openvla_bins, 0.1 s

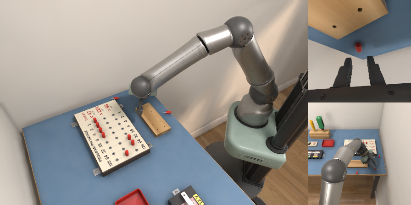R -46 -51 964, -1 2 100, -100 -4 -1, 26. Base. Camera 1499, 3 -72 -70

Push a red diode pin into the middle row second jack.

128 130 130 128 128 128 61 128 128 128
